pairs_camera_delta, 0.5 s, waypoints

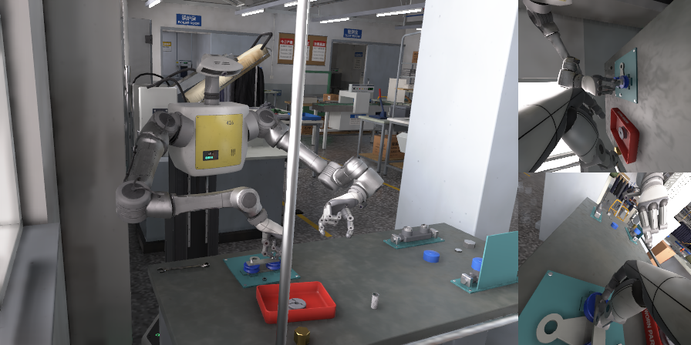R 50 282 1409, -6 96 26, 100 4 7, 0, tips 18 40 122, 19 63 124, 7 48 70, -11 46 62. L 247 196 1365, -14 81 -57, 99 11 -8, 43, tips 12 -10 134, 16 -91 135, 7 -47 80, -11 -43 71. Camera 678, 4 -97 -25

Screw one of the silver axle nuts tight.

R: position x=+1 y=+2 z=+2 rotation rx=-3.3 ry=+56.1 rz=+14.3 thumb thumb_x=+1 thumb_y=+10 thumb_z=-4 index index_x=+1 index_y=-10 index_z=-5 middle middle_x=+0 middle_y=+0 middle_z=-2 ring ring_x=+0 ring_y=+1 ring_z=-1 | L: position x=+0 y=+0 z=+0 grip=+1 thumb thumb_x=+0 thumb_y=+1 thumb_z=+0 index index_x=+0 index_y=-1 index_z=+0 middle middle_x=+0 middle_y=+0 middle_z=+0 ring ring_x=+0 ring_y=+0 ring_z=+0
